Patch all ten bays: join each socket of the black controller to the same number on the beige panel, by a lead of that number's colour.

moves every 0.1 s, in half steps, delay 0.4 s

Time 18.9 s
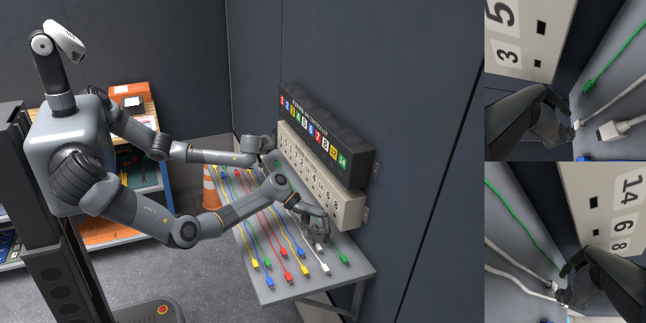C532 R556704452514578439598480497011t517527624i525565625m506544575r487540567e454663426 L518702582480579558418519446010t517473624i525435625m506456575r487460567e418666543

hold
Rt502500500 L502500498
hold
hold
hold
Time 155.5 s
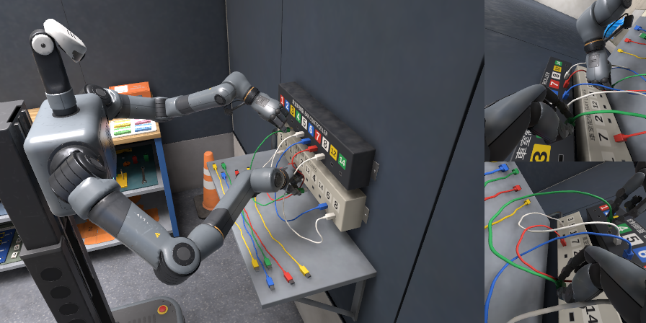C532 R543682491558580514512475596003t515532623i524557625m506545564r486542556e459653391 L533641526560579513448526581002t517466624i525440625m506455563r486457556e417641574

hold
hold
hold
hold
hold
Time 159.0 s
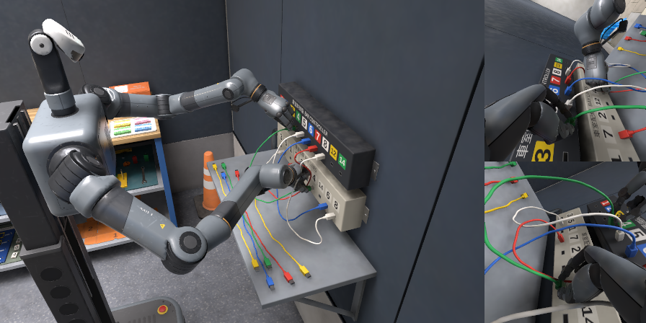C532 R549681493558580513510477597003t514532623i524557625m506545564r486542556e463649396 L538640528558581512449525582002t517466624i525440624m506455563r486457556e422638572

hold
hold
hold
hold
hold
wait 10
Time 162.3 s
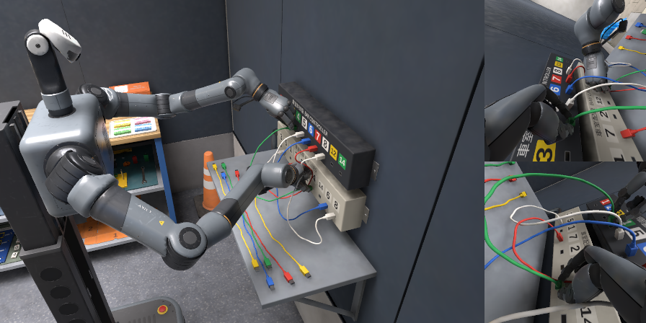C532 R550681494558580513510477597002t513531623i524555624m506545564r486542556e464648398 L539640528558581512449524583001t516466624i525441624m506455563r486457556e424637570

R488504493496494508500t504494500i501511500m500500509r500500507 L492504496500498510500t500501500i500498500
R480506493495490516500t503494500i501510500r500499507 L486506493497496516500t500502500i500498500
R482504495497490516500t501497500i501504501m500500502 L486506491497496514500t501506500i501495500m500500502r500501502
R486502497497492512500t500499500i500500501r500499501 L490504494500498510500t501506500i500495500m500501506r500502506
R494500498 L496502498500498506500t501504500i500497500m500500506r500503506
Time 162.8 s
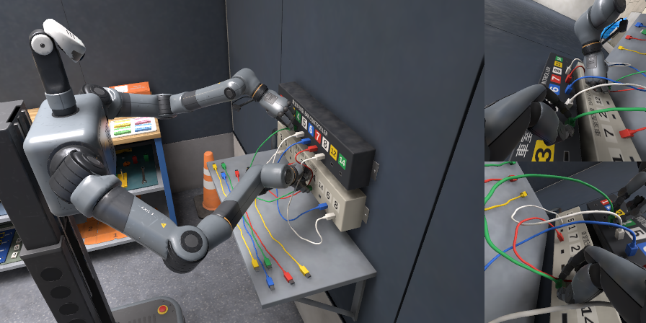C532 R550682493558581512510478597006t516530623i525561624m506544572r487541562e464649396 L539640528557581512448524582005t516468624i525439624m506455563r486457556e423637571

Lm500500506r500502506
Lm500500506r500501505
Lr500500504
Rt500503500i500496500 L498500498t500496500i500501501m500500504
Rt499505500i499494500 Lt500494500i500503501m500500502
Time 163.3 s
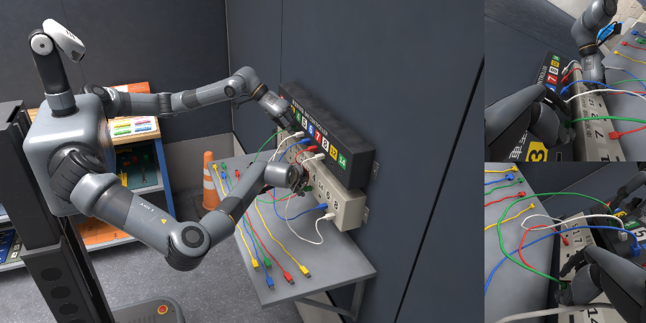C532 R546683492549586514506481598014t517525623i525567625m506544575r487540567e466644394 L536642527548587513444519580013t517474624i525434624m506456569r487460562e424636571

R500502500i499494499 L500502500i500504500
Rt500504500i500493499 Lt500495500i499506500
Rt500504500i499494500 Lt500495500i499506500
Rt500504500 Li499506500
Rt500504500i500495500 Lt500495500i499507500
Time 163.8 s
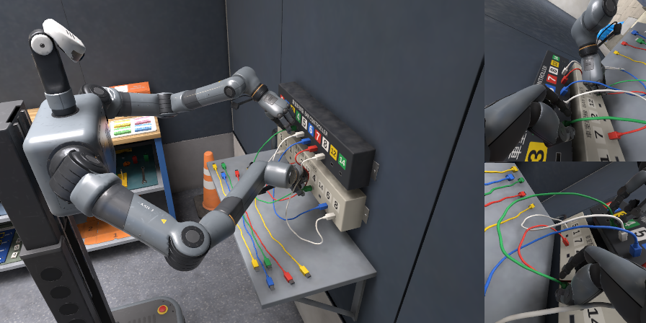C532 R546683492549586514506481598008t517529623i525562625m506544575r487540567e466644394 L536642527548587513444519580008t517470624i525435625m506456575r487460566e424636571

Rt500504500i499494500 Lt500495500i499507500
Rt500504500i499494499 Lt500498500
Rt500503500i499496499 Lt501495498i500506497m500500499
Rt501508498i499492497m500500498r500500498 Lt501486496i499514495m500500497r500500497
Rt502513496i499487495m500500497r500500497 Lt502482494i499517493
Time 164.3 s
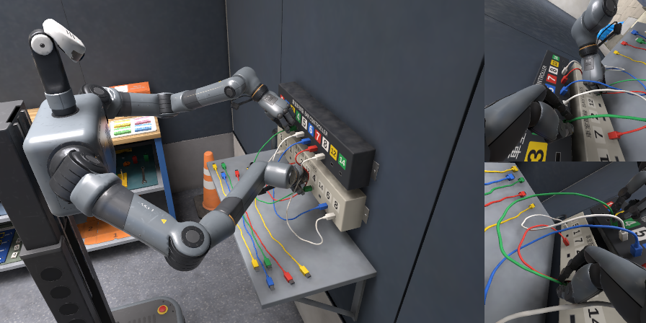C532 R546683492549586514506481598000t517534623i524555625m506544575r487540567e466644394 L536642527548587513444519580000t517464624i524444626m506456575r487460566e424636571

Rt502514495i499486494m500500497r500500497 Lt502483495m500500497r500500497
Rm500500497r500500497 Lm500500497r500500497
Rm500500497r500500497 Lm500500497r500500497
Rt502514496m500500497r500500497 Lm500500497r500500497
Ri499486494m500500497r500500497 L502500500
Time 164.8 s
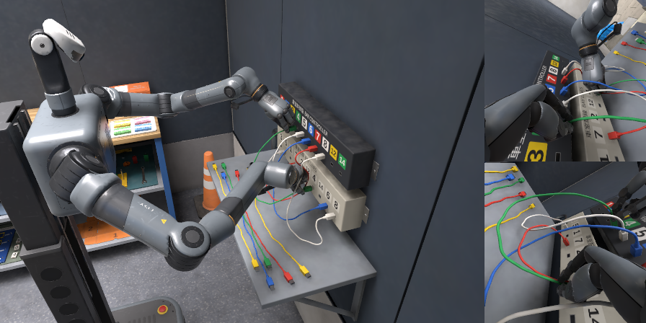C532 R546683492549586514506481598000t516536624i524552625m506544573r487540564e466644394 L536642527548587513444519580000t516463624i524447626m506456572r487460564e424636571

R504498500m500500497r500500497 L506498500m500500497r500499497
R508496502m500500497 L510496502
R516498505t502514495m500500497r500501498 L516498505m500500497
R526502505 L524502507m500500497r500499499
R532504505m500501498r500501499 L531504511
R538506506 L537506514
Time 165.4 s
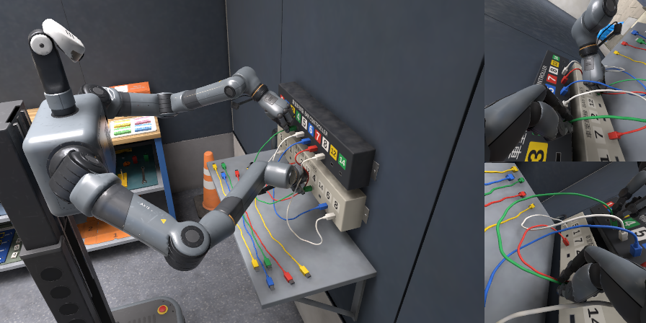C532 R546683492549586514506481598000t516536624i524552625m506544567r487540559e466644394 L536642527548587513444519580000t516463624i524447626m506456567r487459559e424636571

R540506508r500501499 L537508514
R540504506 L535508514
R536504506 L535508516
R536506504
R536508504 L535512516
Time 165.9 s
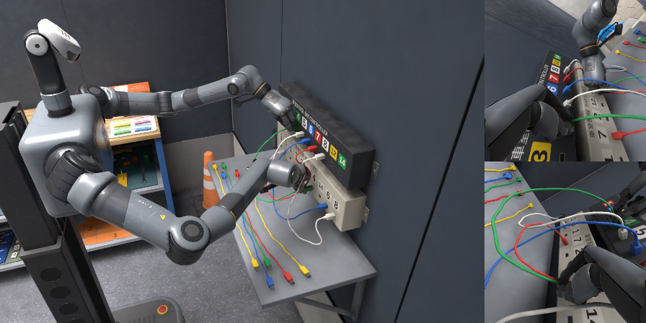C532 R548682493548587514506481598000t516533624i524549624m506545564r487541557e467643398 L539641527548587512444519581000t517465625i524448625m506456564r487458557e427634569

L535514516
L535512518
R532504501 L531510515
R514500497 L514508511
R494498492 L496506506
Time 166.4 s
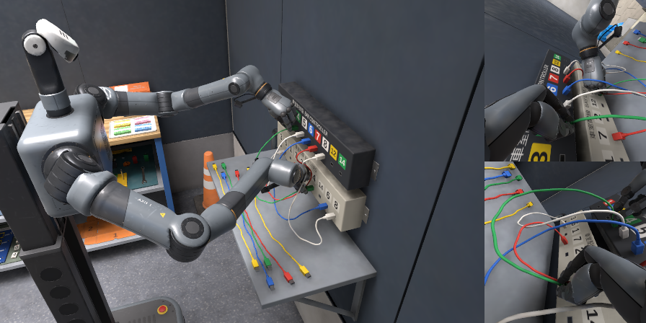C532 R549683494548587514506481598000t517532624i524549624m506545564r487542557e468643400 L539641527548587512444519581000t517466625i524449625m506456564r487458557e428634568

R492498494 L494504504
hold
L498502502
hold
L500502502
R498496498
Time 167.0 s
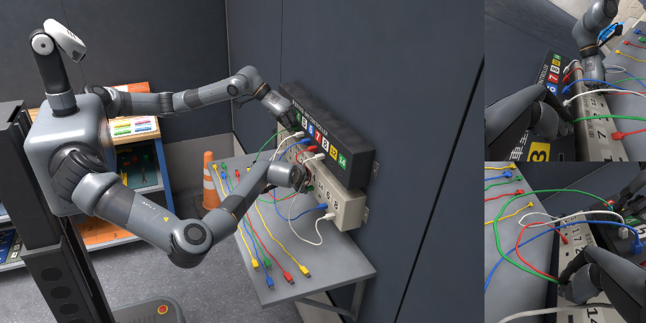C532 R548683493548586514506481598000t515535624i524551625m506545564r487542557e467644396 L538641527548587512444520580000t516465625i524448625m506456564r487458557e425635570

hold
hold
hold
hold
R498498500
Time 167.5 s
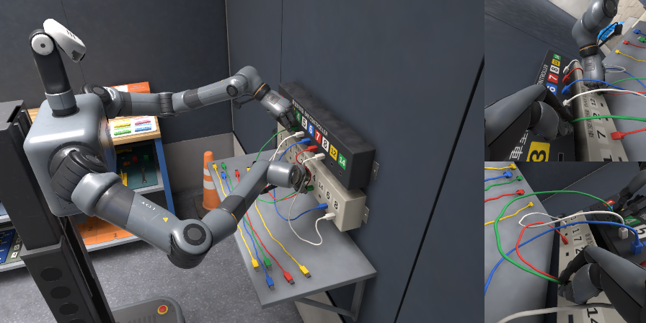C532 R548683493549586514506481598000t515536623i524551625m506545564r487542557e466644396 L538641527548587513444520580000t515464624i524448625m506456564r487458557e425635570

hold
R498498500
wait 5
Rr500501500 Lm500499500r500499499
Rt503511497i499491496m500500501r500500501 Lt503487495i499512495m500500501r500500501
Rt503502499i500502499m500499505r500499505 Lt502497498i500500498m500501506r500501505
Rt503494500i501512500m500499508r500500507 Lt502507499i501490499m500500506
Rt502492500i501514500m500500506r500498508 Lt501509500i501488500m500501508r500502507
Rt501492500i501513500m500500506r500499506 Lt501509500i501488500m500500506r500501505
R500500500i500506500m500500504 Lt500505500i500495500m500500505r500501504
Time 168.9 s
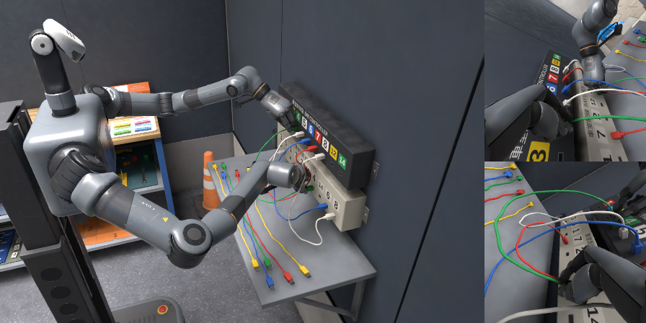C532 R548683493549586514506481598000t514536623i524551625m506545564r487542557e466644396 L538642527548587513444519580000t515463624i524447626m506456564r487458557e425635570

Rt500499500i500501500 Lt500501500r500500502
Li500501500
R480496493500500496500 L482494495502500496500
R453490484503500488500 L459490488502500490500
R417488474507500476500 L431490479505498480500
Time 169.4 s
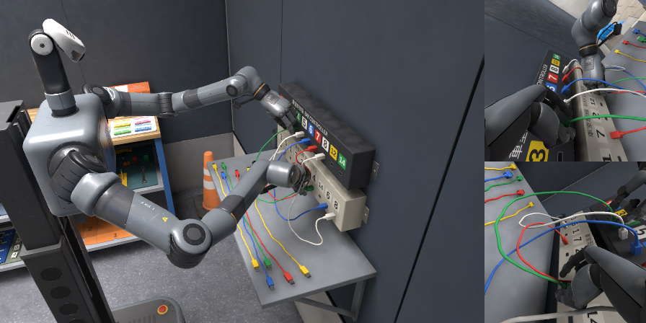C532 R548683493549586514506481598012t517527623i525566624m506544574r487540567e466644396 L538642527548587513444519580011t517473623i525434625m506456575r487460566e425635570

R391488469510500464500 L407490472509494470500
R377492466510500466500 L399492467511484470500
R379494466507500476500 L403496469509474476500
R385498467503504488500 L413508478505466488500
R388502465500510498500e389546471 L420522488500460498500
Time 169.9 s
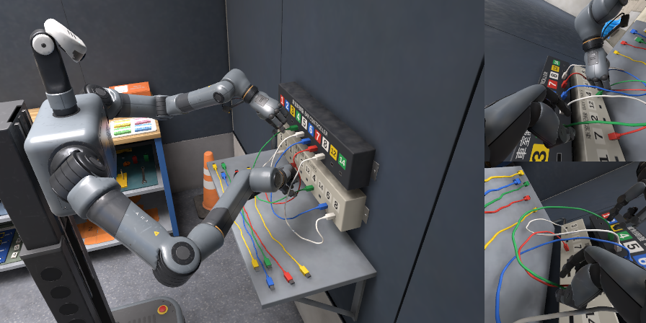C532 R536681489559579516503477597011t517528623i525565624m506544575r487541567e460649387 L528640525557581516445523580010t517472624i525435625m506456575r487460567e418639574

R398506453500522502500e379546484 L434540505498458504500
R413510436500534506500e366542494 L447556522498458506500
R442514419500542508500 L462568534498458506500
R476522405500546508500 L478574541498456506500
R507528400500548508500 L488576545498456506500
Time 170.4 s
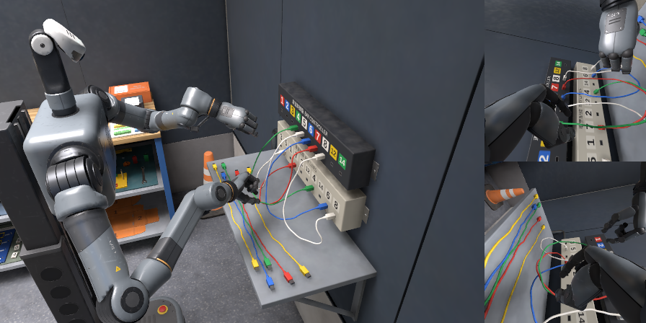C532 R505679479571569516505473596011t517528623i525565624m506544575r487541567e430664373 L503641520560571537428528564010t517472624i525435625m506456575r487460567e403654574

R525530399500550508500 L492576546498458506500
R533530399498550506500 L492574546498460506500
R533530399498550506500 L490572546500458504500
R541530404500550506500 L490574546500458504500
R552532410500550508500 L490574546498458504500
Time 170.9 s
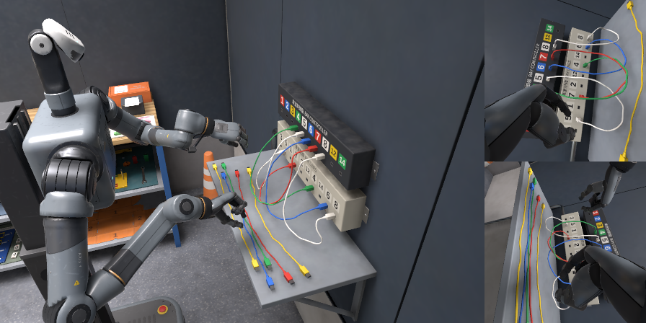C532 R496684455567573489543473586011t517528623i525565624m506544575r487541567e399671373 L495660531538575554408525529010t517472624i525435625m506456575r487460567e395663569

R573532431500548508500 L496574548498460504500
R594530458500548506500 L502572550500460504500
R609526489500550506500 L516570553498458504500
R613522517500548506500e628518598 L532568552498460502500
R601516529500538504500e618502584 L544554542500470502500
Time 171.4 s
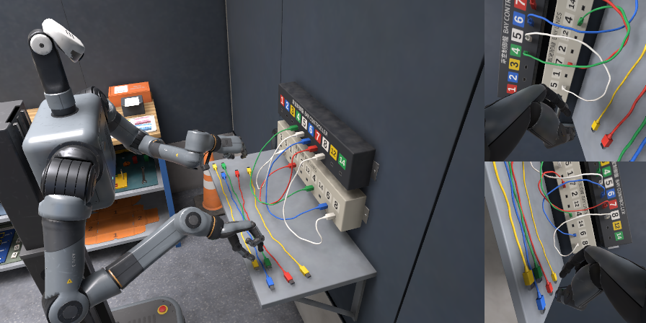C532 R507691428551577462578477558011t517528623i525565624m506544575r487541567e392676382 L491680543511578562403521491010t517472624i525435625m506456575r487460567e391670562

R583514528500528504500e593490564 L549534530500480502500
R557514521500516502500 L541514518500488500500
R533510512500508500500 L528506509
R516508507500504500500 L514502505
hold
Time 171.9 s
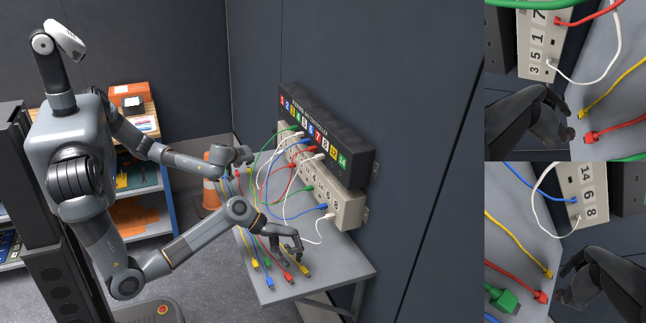C532 R533697428528579445596481523011t517528623i525565624m506544575r487541567e418682404 L498698556488578561411518459010t517472624i525435625m506456575r487460567e398672554

hold
hold
R502514500 L500512494498506498500
R502526500498500498500 L500524492496510498500
R502530500 L498528496498508498500
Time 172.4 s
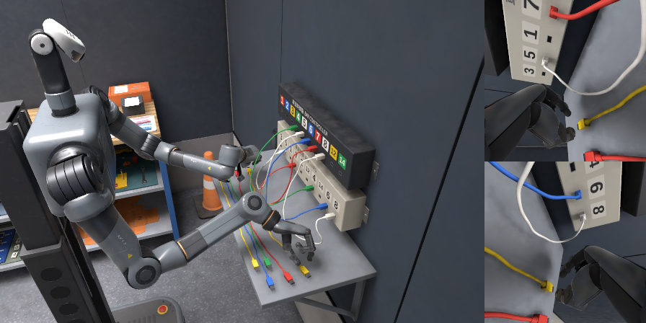C532 R540699431524579443597482517011t517528623i525565624m506544575r487541567e428679411 L503699558486578560412518456010t517472624i525435625m506456575r487460567e405670552

R500528500 L498526500
R500522500 L500520500
R500516500 L500514500
hold
hold
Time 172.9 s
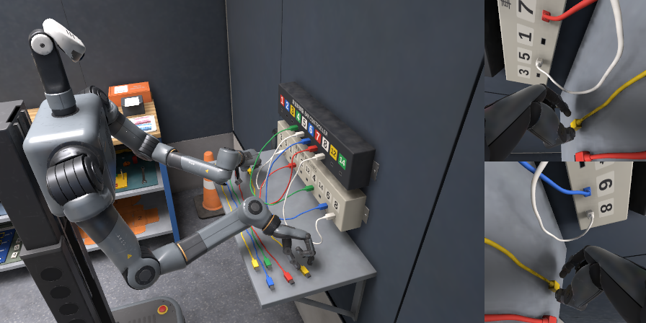C532 R540704430525578443597481517011t517528623i525565624m506544575r487541567e428680410 L503704557490580560410519460010t517472624i525435625m506456575r487460567e403671552

hold
hold
R498500500t500505500i499497500 Lt500495500i500504500
hold
Ri500497500 Lt500495500i499504500
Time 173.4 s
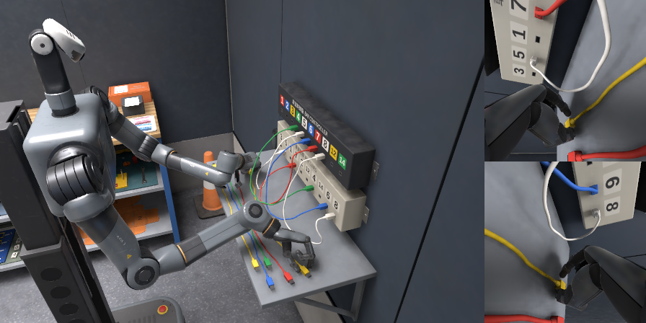C532 R540707431525578443597481517011t517528623i525565624m506544575r487541567e427680410 L503707557490580560410519460010t517472624i525435625m506456575r487460567e402671552

Rt500504500i499496500 Lt500495500i499504500
Rt500504500 Lt500499500i500501500
Rt501501500i500499500 Lt501495498i500506498m500500499r500500499
Rt501507498i499494498m500500498r500500498 Lt501489496i499511496m500500497r500500497
R498496500t502512495i499488495m500500497r500500497 L498496500t502485495i499514495e500496508
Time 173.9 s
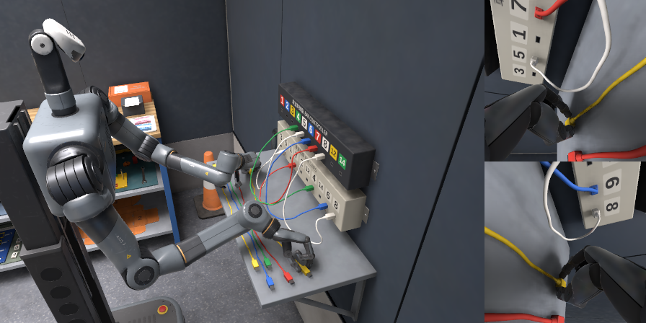C532 R540707431525578443597481517005t517532623i525562625m506544575r487541567e427680410 L503706557490580560410519460004t517468624i525438625m506456575r487460567e402671552

R494480502500498500500t502514495i499487495m500500497 L490476494500504500500m500500497r500500497
R486460501500494500500t502514496i499486495m500500497r500500497 L477454485498510500500i499514495m500500497r500500497
R464442498502488500500m500500497r500500497 L445448471498520500500m500500497r500500497
R440436493502482500500m500500497r500500497 L414452460500530498500m500500497r500500497
R426438491502472498500m500500497r500500497 L398464451498540498500e394500551
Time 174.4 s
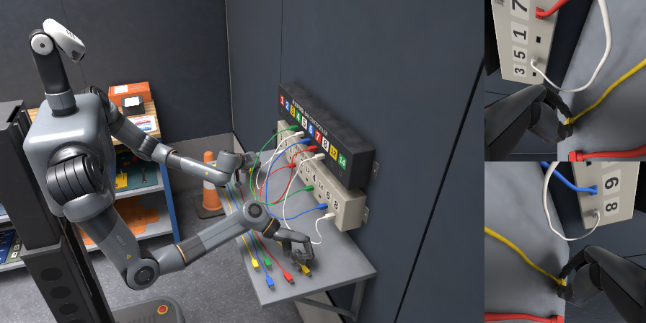C532 R540706431525578443597481517002t516534623i525560624m506544572r487541565e427680410 L503706557490579560410519461001t515466623i525440625m506456573r487460564e402671552

R420444488500466498500 L400474445498546498500t504486496m500500497r500499497e391486553
R420448488500464500500m500500497r500501497 L419478428498548498500e414482540
R424448492502464500500 L444478409498548498500m500500497r500499498e447484526
R440440505502462500500m500500497r500501498 L477476399498548500500
R457432518502462500500 L503476396498548500500m500499498r500499499
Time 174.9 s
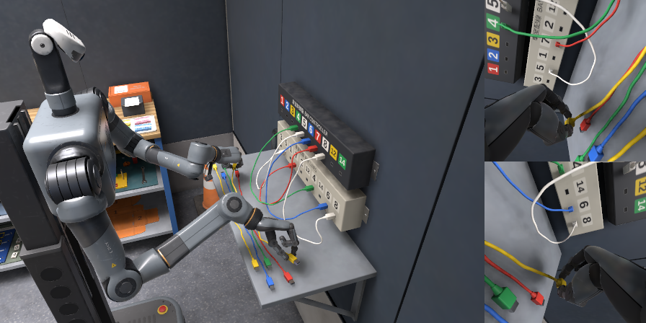C532 R527691430536579450592480534001t515535623i525561625m506544568r487541560e417682403 L485694547508580559403520486001t515466623i525440625m506456568r487460560e385672561

R486428533502464502500 L519476395498548498500
R514430547502464502500t504513496i499486495m500501499r500501499 L527478397496548498500e546496502
R532432552504462500500 L533478397496550498500
R540438552504462500500 L539476402496550498500
R542438550504464500500 L554476410496548498500
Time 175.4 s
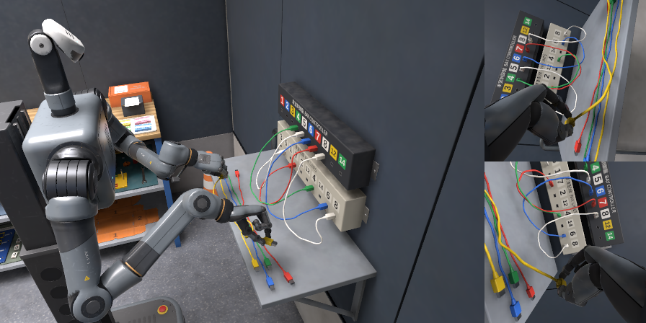C532 R511675432551579466575479563001t515535623i525561625m506544564r487542557e403679387 L477687522534581548407522529001t516466623i525440625m506455564r487458557e374669568

R544440550502464500500 L573480427496548498500
R548442552502462500500 L598486461496540498500
R550444552504462500500 L615492491498530498500
R556448551504462500500 L619496516498518500500
R562454547504464498500 L619498530498508500500e570454499
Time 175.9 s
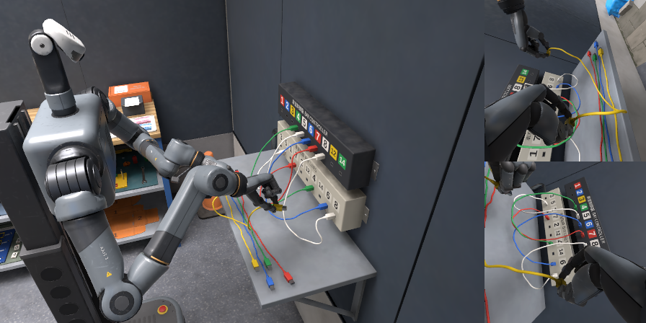C532 R520657446559580487549478584002t516535623i525561625m506545563r486543556e424673384 L488680495553580526429525566002t516466623i525440625m506455564r487458557e389667567

R570464543504470498500 L618500536e566456491
R574476538504476500500 L616500535
R569488529502484500500 L601498531
R557498519 L579498526
R539502512 L551498516498500498500
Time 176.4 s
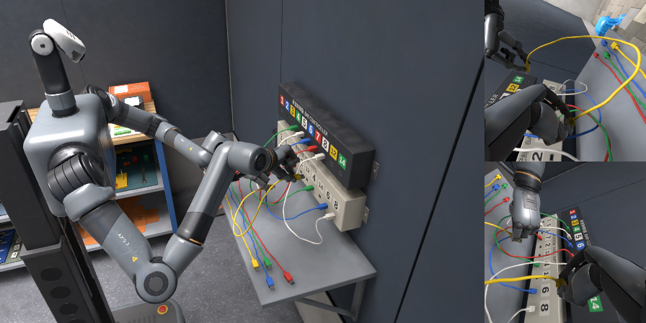C532 R535643461560580509517476595002t516535623i525561625m506545563r486543556e447662386 L518680495558580515444526578002t516466623i525440625m506455564r487458557e410656568

R522502507 L530498511
R508500502 L514498505
hold
hold
L500500502
